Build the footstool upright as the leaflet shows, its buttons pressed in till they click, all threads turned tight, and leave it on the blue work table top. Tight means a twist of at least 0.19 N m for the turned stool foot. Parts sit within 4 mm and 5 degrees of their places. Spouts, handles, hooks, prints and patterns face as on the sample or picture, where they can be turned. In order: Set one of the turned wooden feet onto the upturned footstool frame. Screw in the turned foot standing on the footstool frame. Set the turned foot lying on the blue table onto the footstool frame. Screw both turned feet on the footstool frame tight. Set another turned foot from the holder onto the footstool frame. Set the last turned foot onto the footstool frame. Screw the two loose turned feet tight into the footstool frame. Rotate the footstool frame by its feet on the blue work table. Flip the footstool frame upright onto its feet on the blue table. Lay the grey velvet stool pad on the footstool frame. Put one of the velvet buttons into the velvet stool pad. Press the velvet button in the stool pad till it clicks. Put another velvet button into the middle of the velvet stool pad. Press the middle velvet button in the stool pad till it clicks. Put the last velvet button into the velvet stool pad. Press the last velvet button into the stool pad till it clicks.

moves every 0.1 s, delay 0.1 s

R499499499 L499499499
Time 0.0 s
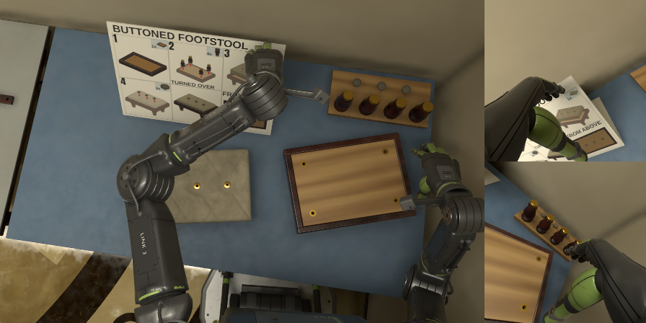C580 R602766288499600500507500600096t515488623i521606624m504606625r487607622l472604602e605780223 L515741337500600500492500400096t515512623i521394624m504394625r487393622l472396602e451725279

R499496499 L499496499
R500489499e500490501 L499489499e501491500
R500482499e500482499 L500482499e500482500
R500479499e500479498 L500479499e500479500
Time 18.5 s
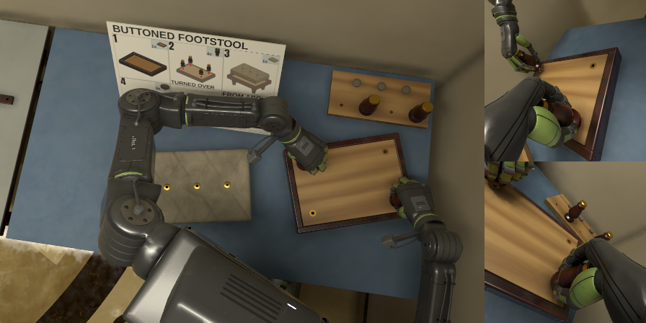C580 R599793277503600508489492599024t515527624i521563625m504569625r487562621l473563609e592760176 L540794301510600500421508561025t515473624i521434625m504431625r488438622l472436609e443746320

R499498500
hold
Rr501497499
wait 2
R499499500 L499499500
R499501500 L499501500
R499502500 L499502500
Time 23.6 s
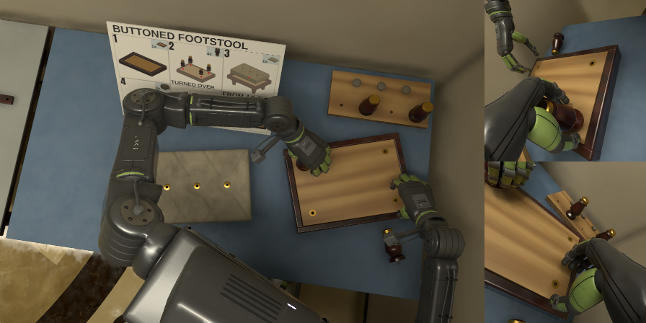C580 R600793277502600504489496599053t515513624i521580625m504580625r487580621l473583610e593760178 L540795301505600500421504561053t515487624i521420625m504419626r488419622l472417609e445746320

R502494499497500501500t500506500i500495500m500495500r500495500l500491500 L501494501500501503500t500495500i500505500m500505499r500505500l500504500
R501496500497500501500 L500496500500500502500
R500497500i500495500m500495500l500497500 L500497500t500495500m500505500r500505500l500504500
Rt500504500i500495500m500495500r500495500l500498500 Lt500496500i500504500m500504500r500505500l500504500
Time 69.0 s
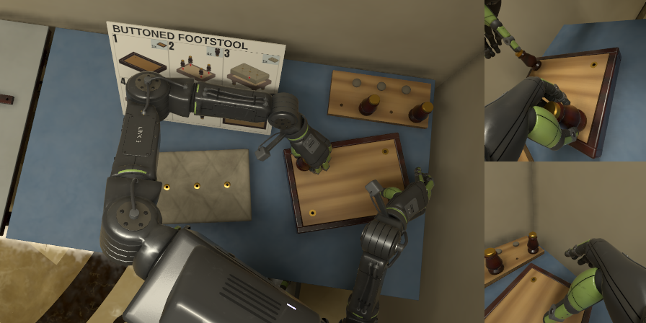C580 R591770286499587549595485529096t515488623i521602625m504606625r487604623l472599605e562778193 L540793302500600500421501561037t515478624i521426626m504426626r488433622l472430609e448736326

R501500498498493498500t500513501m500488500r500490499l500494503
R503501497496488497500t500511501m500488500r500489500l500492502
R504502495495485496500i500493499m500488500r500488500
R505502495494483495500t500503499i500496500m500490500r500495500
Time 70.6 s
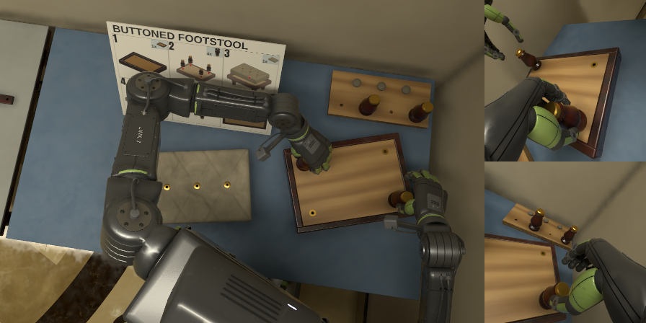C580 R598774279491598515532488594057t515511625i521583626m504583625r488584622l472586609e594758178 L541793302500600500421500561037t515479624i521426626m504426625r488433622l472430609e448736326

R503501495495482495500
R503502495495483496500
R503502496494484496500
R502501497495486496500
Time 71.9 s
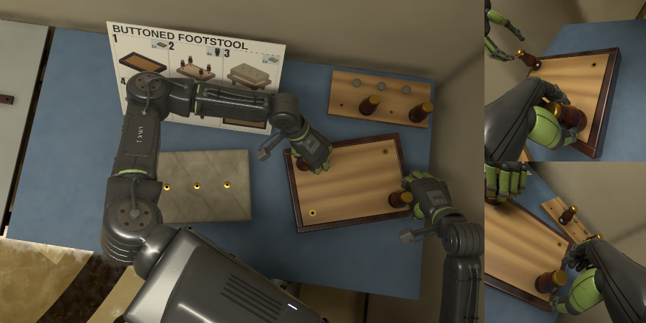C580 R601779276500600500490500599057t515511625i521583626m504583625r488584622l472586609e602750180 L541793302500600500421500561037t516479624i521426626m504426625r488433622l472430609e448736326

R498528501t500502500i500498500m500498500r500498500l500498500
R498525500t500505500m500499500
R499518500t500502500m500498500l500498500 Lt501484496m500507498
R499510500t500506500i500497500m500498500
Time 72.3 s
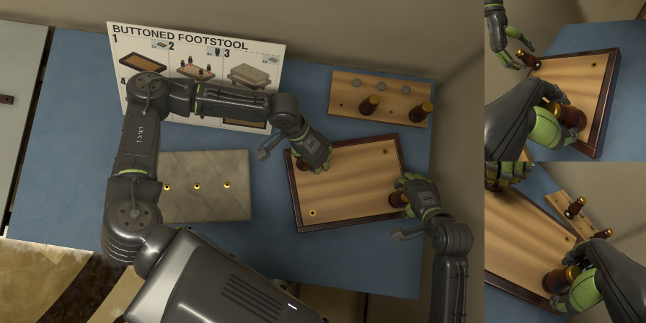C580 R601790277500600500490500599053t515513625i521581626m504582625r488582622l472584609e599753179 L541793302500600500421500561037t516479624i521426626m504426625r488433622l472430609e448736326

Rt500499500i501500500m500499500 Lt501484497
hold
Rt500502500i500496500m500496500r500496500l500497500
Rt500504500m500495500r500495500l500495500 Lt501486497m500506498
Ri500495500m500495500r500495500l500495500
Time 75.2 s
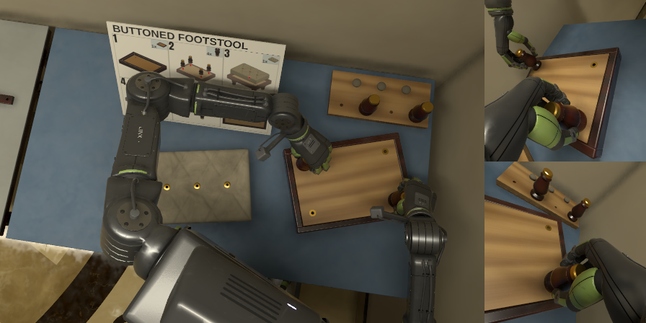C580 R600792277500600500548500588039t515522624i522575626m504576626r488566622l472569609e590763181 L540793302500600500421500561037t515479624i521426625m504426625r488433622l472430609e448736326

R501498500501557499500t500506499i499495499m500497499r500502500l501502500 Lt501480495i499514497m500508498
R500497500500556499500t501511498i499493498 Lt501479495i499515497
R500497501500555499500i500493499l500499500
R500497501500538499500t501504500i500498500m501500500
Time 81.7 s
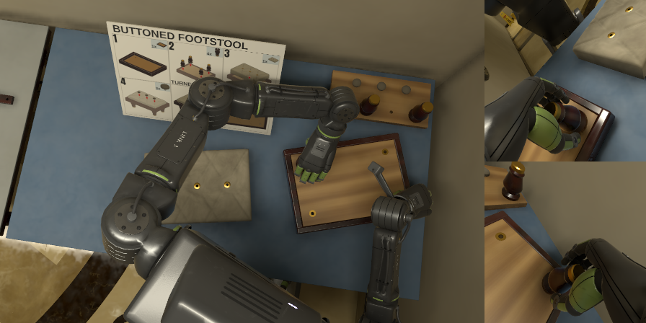C580 R601792277501600500590499544052t515514624i521580625m504580625r487580622l472581610e576773194 L541793302500600500531500595053t515487624i521419626m504419625r488420622l472418609e479733322

R498499499500443501500t500503500i500499500m500499500r501499500 L499499500500444500500t500497500i500501500m500502500r500501500l501502500
R498499498500445501500t500507500i500495500m500495500r501495500l501491500 L499499500500445499500t500494500i500505500m500505500r500505500l501505500
R499499498500448502500t500506500r500495500 L499499500500447499500m500505500l500505500
R500499499500458502500t500505500i500495500m500495500r500495500l500497499 L499499499500458499500t500495500i500505500m500505500r500505500l500505500
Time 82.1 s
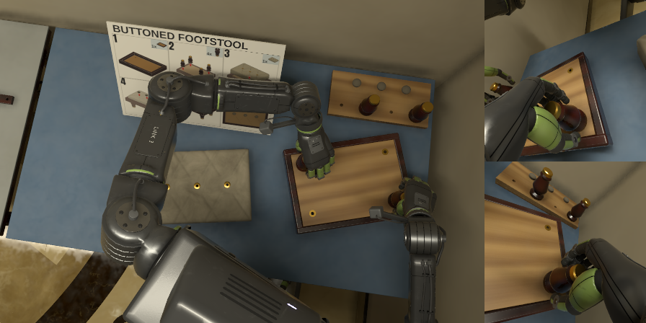C580 R600792277501600499530500595048t515516624i521579625m504579625r488579622l472581610e593760179 L540793302500600500451500587049t515485624i521421626m504421626r488420622l473419609e457736326

R500498500501476501500t500504500i500495500m500495500r500495500l500498499 L499499499500477499500t500496500i500501500m500505500r500505500l500505500e484498501
Rt500499500i500499500m501500500r500495500l500498500 Lt500496500
R499499499500500500500t500504500i500498500m500500499 Li500503499m500501499r500506500l500505500
R499499499500511500500t501511498i500495499m500499499 L499499500500510500500t500491498i499507499m500502499l500503500
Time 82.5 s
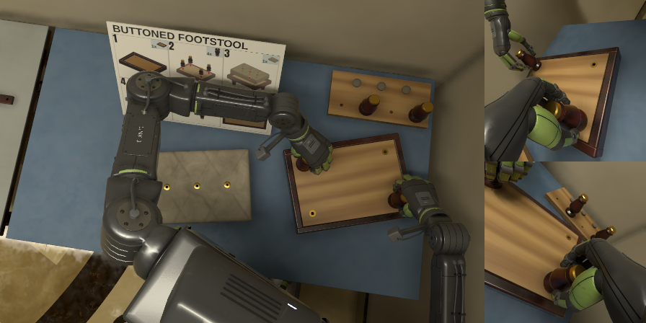C580 R601792277501600500490500600039t515520624i521574625m504574625r488572622l473574609e600752178 L541793302500600500421501562041t515480625i521424626m504426626r488427622l473426609e449736326

R499499500500529500500t501516496i499492498m500496499 L499499500500529500500t501485496i499510498m500504498
R499499501501543499500t502514497e475527505 L499499500500544500500m500505499
R499498501501551499500i499491498m500494499r500498500l500498500 L499499499500551500500t500490498i500509499r500502500l500502500
R500498501501555499500t502514497i500490498 L499499499500554500500
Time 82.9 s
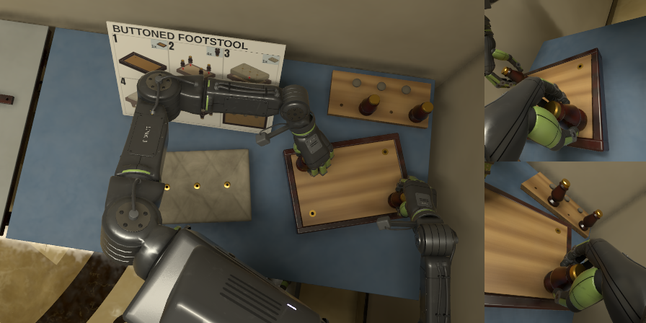C580 R600792277500600500527500596036t514523624i521574625m504575625r488571622l473573609e594758179 L540793302500600500449500586038t516478624i521425625m504426625r488431622l473429609e457736326

R500497501501556499500 L499499499500556500500
R500497500501556498500t501515497l500499500 L498499500500556500500e551488488
R501497500501556498500i499491499 L498498500500556500500
R500496500500551499500t501511498i499493499m500496500r500499500 L498498500500551500500t500492498i500505499m500503499
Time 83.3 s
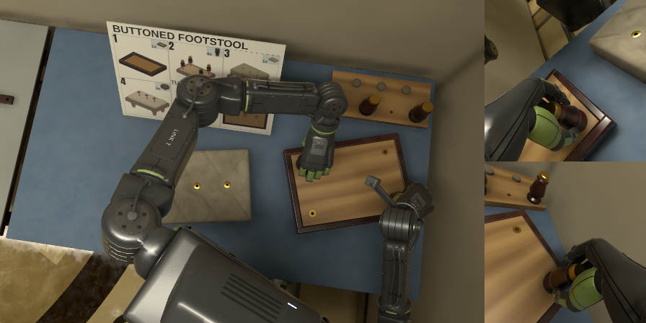C580 R600793277500600501588500547036t515523624i522573625m504573625r488569622l473571609e578772192 L541793302501600500526500596038t515479624i521426626m503427625r488433622l472430609e478733322

R500497500500533499500t500504499i500499500m500499500r500499500 L498498500500532500500t500498500i500501500m500501500
R500497499500513499500t500499500i500502500m500502500r500502500l500502500 L499499500500512500500t500501500i500498500m500498500r500499500l500499500
R499498499t500497500i500504500m500504500r500505500l500504500 L498499499t500503500i500496500m500496500r500496500l500496500
R499499500499493500500t500494500i500507500m500507500r500508500l500508500 L499499499501494500500t500505500i500494500m500494500r500493500l500493500
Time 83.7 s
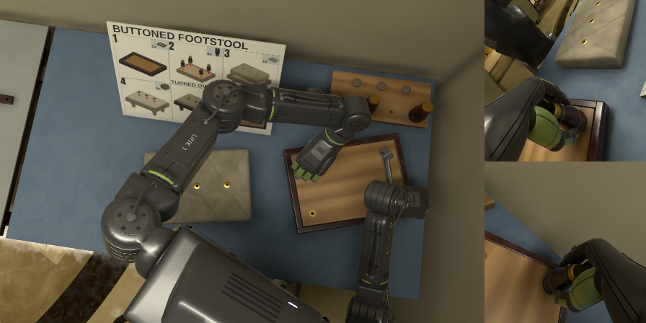C580 R601792277501600501600499499037t515521624i522573625m504573625r488568622l473571609e569775206 L541793302500600499569500572039t515480624i521426626m503426625r488433622l472430609e488730318

R499500500499473500500t500492500r500511500l500509500e517495476 L499499499501473500500t500507500m500494500r500488500l500490500e483503508
R499500499499454501500t500494500l500508500 L499500499500454500500t500505500r500490500l500492500
R497500499499445501500i499501500r500505500 L499500499500446500500t500502500m501499500l500494500
R497500499499444501500 L499499499500445500500e451511513
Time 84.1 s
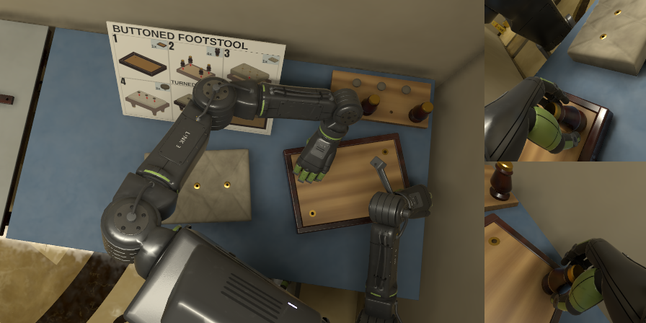C580 R601792277501600500594499534051t515514624i522580625m504580625r487579622l472581610e576773197 L541793302500600500539500592052t515487624i521420626m503420625r488421622l472420609e481732321

R497499499500444501500 L499498500500444499500
R498499499500444501500t500506500i500495500m500495500r500495500l500494500 L499499500500444499500t500494500i500505500m500505500r500505500l500505500e448505509
R498499498500445501500l500491500 L499500500500446499500l500504500
R499499498500450501500i500495500r500495500l500497500 L499499500500450499500t500494500i500505500m500505500r500505500l500504500
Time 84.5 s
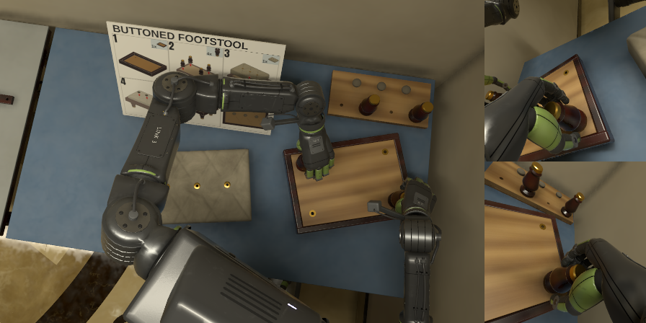C580 R600792277501600499539500592050t515514624i521579625m504579625r488580622l472581610e591762180 L540793302500600501460499592050t515486624i521420626m504421625r488420622l472419609e460735326

R500498499501467501500t500504500i500495500m500496500r500495500l500497500 L499498499499466499500t500496500i500501500m500505500r500505500l500504500
R500498500501485501500t500504500i500501500m500501500r500496500 L499498499499485499500t500496500m500499500l500504500
Rt500501500i500499500m500501500r500496500l500496499 L499499500500497500500t500498500i500503500m500501500r500505500l500505500
R499499499500503500500t501505499i500497500m500499500 L499499500500504500500t501492499i500506499m500502499
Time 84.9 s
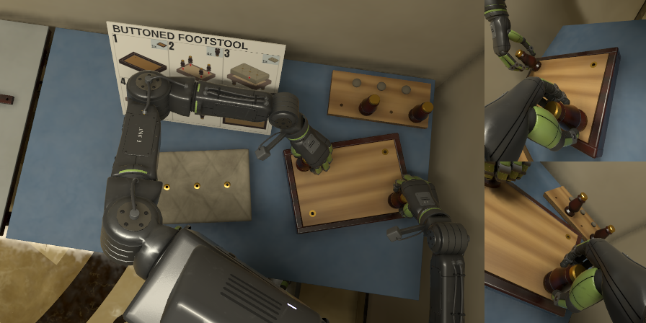C580 R601792277501600500491500600040t515520624i521575625m504575625r488573622l472575610e600752178 L541793302500600499421501561041t515480624i521424626m504425626r488427622l472425609e449736326

R499499500500520500500t501512498i500493499m500496499 L499499499500520500500t501486497i500510498m500505499
R498499500501537500500t501515497i500491498r500499500 L499499500500537500500t501485497
R498499501501548499500 L499499500500548500500t500484496i500511498m500506499r500502500l500502500
R499498501501553499500t503515497i499490498m501494499r500497500l500497500 L499499499500554500500
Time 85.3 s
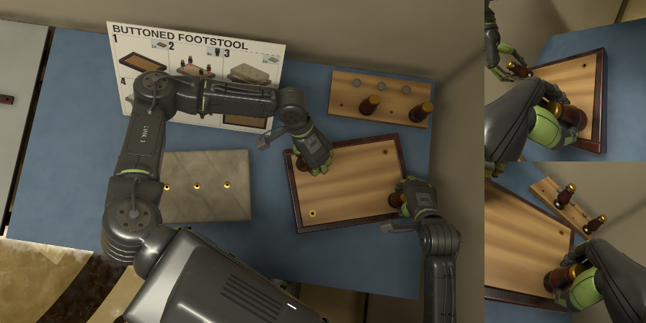C580 R601792277500600500518500598036t514523624i522574625m504575625r488571622l472573609e596756178 L540793302500600500441500580037t516478624i521425625m504426625r488430622l472428609e454736326

R500497501501556499500 L499499499500556499500l500502500e552491492
R501497501501556499500 L499499499500556499500
R500497500501556498500 L498499499500555500500
R500497500501556498500t501514497i499492499m500496499 L498499499500555500500t501485497
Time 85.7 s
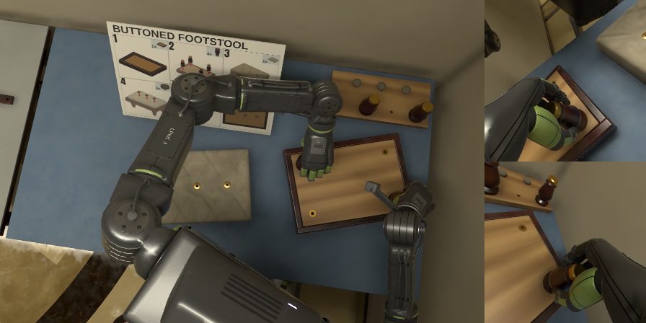C580 R601792277500600501583500556036t515523624i521573625m504573625r488568622l472570609e581769190 L541793302501600500517500599037t515478624i521426625m504426625r488432622l472430609e475733323

R500497500500543499500t500507499i500496500m500498500 L498498500500543501500t501493499i500504500m500502500e533489487
R500497500500521499500t499500500i500501500m500501500 L498499499501522501500t500499500i500499500m500499500
Rt500498500i500503500m500503500r500503500l500503500 L498499499501506500500t500502500i500497500m500497500r500497500l500497500
R499498499499499500500t501497500i500505500m500505500r500505500l500505500 L498499499500499500500t500504500i500495500m500495500r500495500l500495500
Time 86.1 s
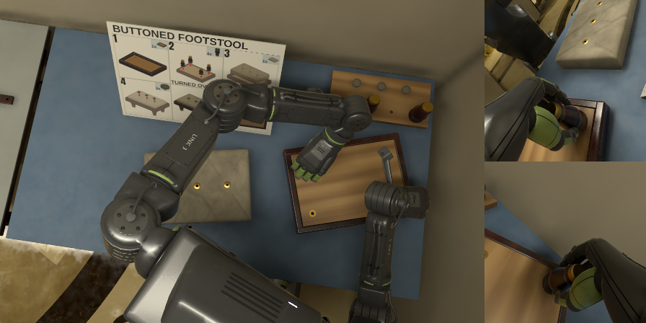C580 R601792277501600501600499500037t515521624i521573625m504573625r488568622l472570609e570774205 L541793302500600499569501573038t515479624i521426626m503427626r488432622l472430609e489729318

R499499500499484500500t501493500i500507500m500506500r500512500l500512500 L499500500500484500500t500506500i500493500m500493500r500488500l500487500
R499500500499463500500t500493500i500505500 L499500500501463500500t500506500i500496500m500495500
R498501499499449501500t500495500m500503500l500507500e531488453 L499500500501449500500e460509516
R497500499499444501500l500503500 L499499499500445500500t500501500l501499500
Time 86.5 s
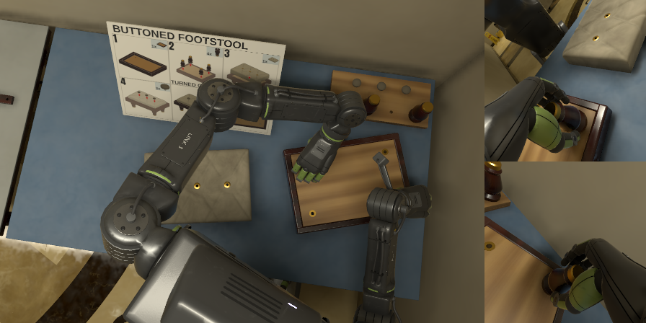C580 R601792277501600500597499525049t515515625i521579625m504579625r488578622l472580609e574773199 L540793302500600500548500587051t515485624i521420625m503420625r488422622l472419610e483731320

R497499499499443501500r500501500 L499499499500444499500m501500500
R497499498500444501500t500503500i500499500m500499500r500499500l500498500 L499499500500444499500t500497500i500501500m501502500r500501500e447507510
R498499498500446501500t500506500i500495500m500495500r500495500l500494500 L499499501500445500500t500494500i500505500m500505500r500505500l500509500
R499499499500447501500l500494500 L499499500500447500500m500505500
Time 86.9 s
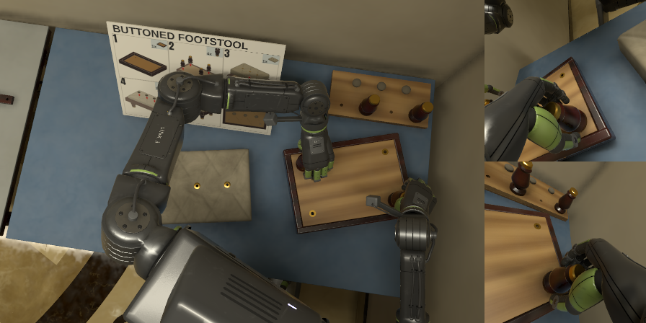C580 R601792277501600499548500588052t515513624i521580625m504580625r488580622l472583609e590763181 L540793302500600500469500595052t515486624i521420625m504420625r488420622l473417610e463735326

R500499500500457501500t500505500i500495500m500495500r500495500l500494500 L499498499500458499500t500495500i500505500m500505500r500505500l500503500
R500498500501477501500t500504500i500495500m500495500r500495500 L499498499500477499500t500496500i499500500m500505500r500505500l500502500
R499498499501492501500t500501500i500499500m499500500 L499499500500492499500t499500500i499501500m500501500r500505500l500503500
Rt500505499i499497500m500499500r500496500l500497500 Lt500496499i499503499m500501499
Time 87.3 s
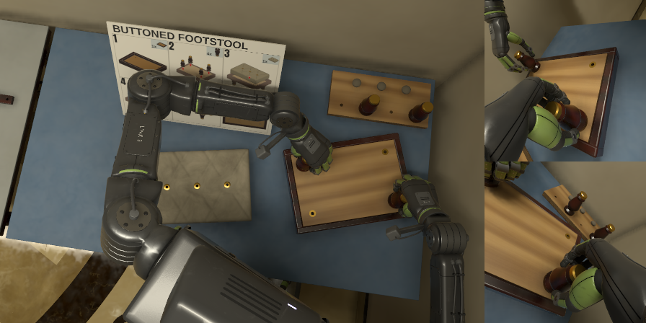C580 R601792277501600500492500600040t515520625i521575625m504575625r488574622l472575609e600752178 L540793302500600500422500562041t515480624i521424626m504425626r488426622l473424610e449735327

R499499499t501511498i499494499m500498499 Lt501489498i500507499m500502499
Rt501515497i499492499m501496499 Lt501484497i500509499m500504499
Rt500508498i500495499m500498499 Li500509499m500504499
Rt500510498i500492498m500495499r500497500l500497500 L499500499t501485497i500511499m500506499r500503500l500502500
R499500500500501500500 L499500499500502500500i500512498m500507499
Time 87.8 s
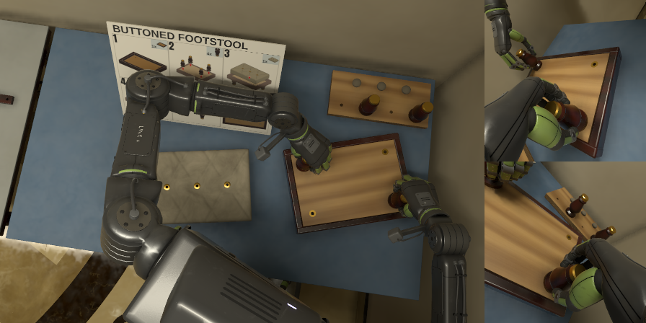C580 R601792277501600500490500600037t515523624i521574626m504575625r488570622l472572609e601751178 L540793302501600500421501561037t515477624i521425625m504426625r488429622l472428610e448735327

R498500501500511500500i500492499e490512501 L499500499500511500500t501485497l500502500
R498499501500529500500e476526502 L499501499500529500500i499510498
R499499500501543499500t502513497 L499501500500543500500t501487497m501505499
R500499500501552499500t503514497i499492498m500495499 L498500500500552500500t500488498i500508499m501504499
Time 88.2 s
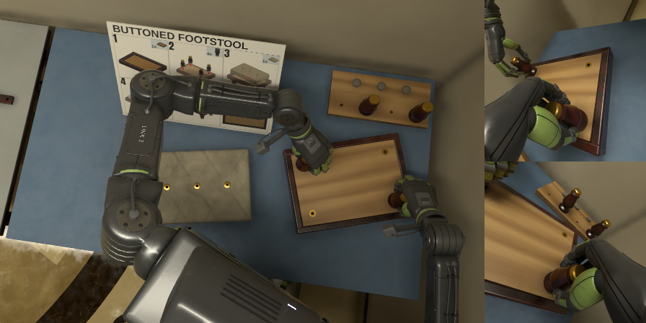C580 R600792277500600500509500600036t514522624i521573625m504574625r488567622l472570609e596756178 L541793302501600500434500575037t515478624i521426625m503427625r488432622l472430610e452735327

R500498501501555499500t504515497i499491498 L498500499500555500500t500490498
R500498501501556499500t502513497 L498500499500556501500i500508499e554491490
R500497500501557499500t502513498i500492499 L498500499500556501500t501491498i500507499m500504499
R501497500501557499500 L498500500500556500500i500506499m500503499
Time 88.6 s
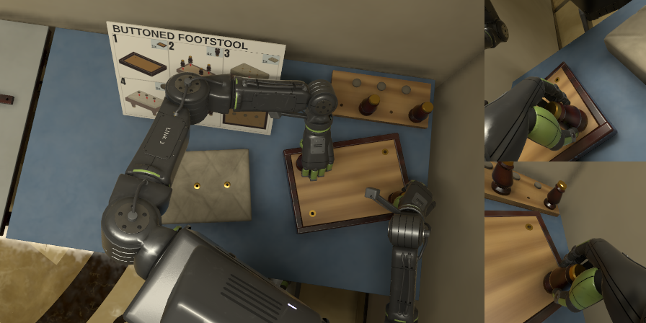C580 R601793277500600501576500565036t515522624i521573625m504573625r488567622l472570609e581770188 L541793302501600500506500600037t514479624i521426626m504427625r488432622l472430610e472733324

R500497500500552499500t501509498i500495499m500497499 L498500500500551500500t501494499i500504499m500502499e540488485
R499497500500533499500t500503499i499499500m501500500 L499499500500532500500t500498500i500501500m500501500
R499497500500513499500t500499500i499502500m500502500r500501500l500501500 L499499500500513500500t500501500i500498500m500498500r500499500l500499500
R499498499499502499500t500497500i499504500m500504500r500504500l500504500 L498500499501502500500t500503500i500496500m500496500r500496500l500496500
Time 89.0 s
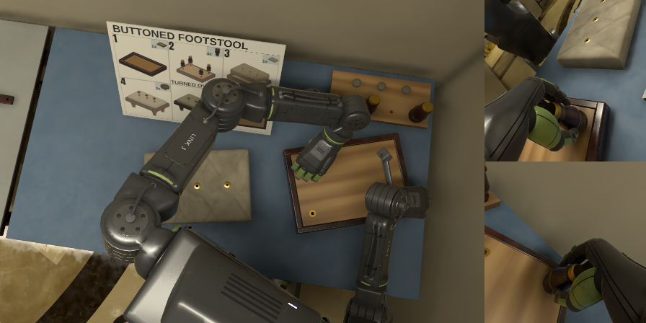C580 R601793277500600501600500502036t515522624i522573625m504573625r488567622l472570609e568775206 L541793302501600499567500574038t515480624i521426625m504427625r488432622l472430610e488729319

R499499499499493499500t500494500i500506500m499506500r500507500l500507500 L499500499501493500500t500505500i500494500m500494500r500493500l500493500
R499500500499473500500t500493500i500507500m500506500r500512500l501510500 L499500499500473500500t500507500i500494500m500494500r500488500l500488500
R499500500499454501500i500504500r500510500e527492458 L499499500500455500500i500497500
R498500499499445501500l500506500 L499499499500446500500t500503500
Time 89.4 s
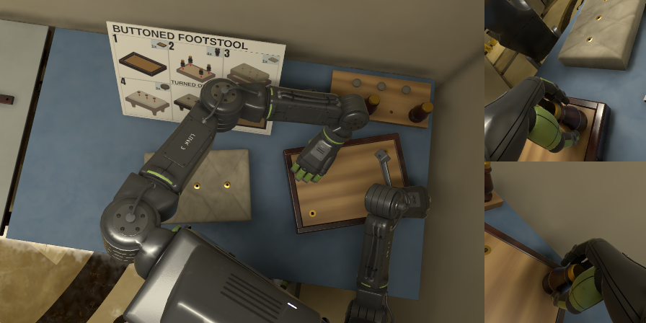C580 R601793277501600500599499516048t515516624i521579626m503579625r488574622l472576609e570775202 L540793302500600500556500583049t515485624i521421625m504421625r488425622l472423610e485730320

R497499498500444501500 L499499499500444500500
R497499498500444501500l500502500 L499499499500443500500t500499500e448507512
R498499499500444501500t500506500i500495500m500495500r500495500l500494500 L499499500500444499500t500493500i500505500m500505500r500505500l500505499
R499499499500446501500l500494500 L499499500500446499500t500494500l500509500
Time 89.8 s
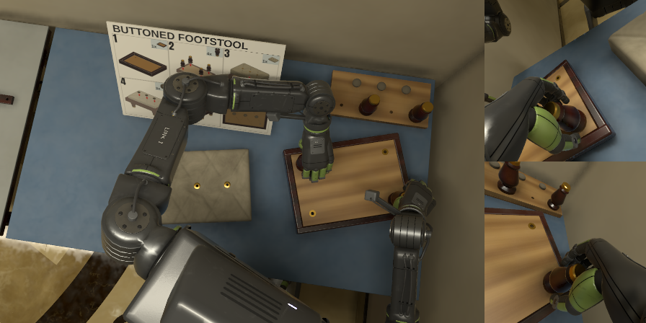C580 R600793277501600499557500582052t515513624i521580626m504580625r488581622l472582609e585767183 L540793302499600500479500598053t515488624i521420625m504419625r488419622l472417610e466734325

R500499499500451501500i500495500m500495500r500495500 L499499500500451499500t500495500i500505500m500505500r500505500l500503500
R500498499501467501500t500504500i500495500m500495500r500495500l500496500 L500498499500468499500t500496500i499500500m500505500r500505500l500504500
R500498499501485501500t499500500i500498500m500499500r500495500l500496500 L499498499499486499500t500496500m500505500
Rt500503500i500498500r500495500 Lt501500500i500501500m501500500r500505500l500505500
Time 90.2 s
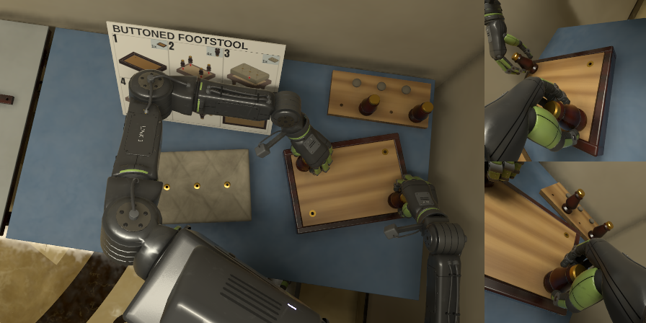C580 R601792277501600500494500600041t515519624i521575626m504575625r488575622l472576609e598754179 L540793302500600500423500564042t515481624i521423626m504425625r488425622l472423610e449735327

R499499499500503500500t501509498i500495499m500499499 L499499500500503500500t501495499i500505499m501501499
R498499500500520500500t501516497i500491498m500496499 L499499500501520500500t501488498i500508499m500503499
R498499500501537500500 L499499499500537500500t501484497i500510499m500505499
R499498501501548499500t502515497i499489498m501494499r500498500l500497500 L499499499500548500500e540497498
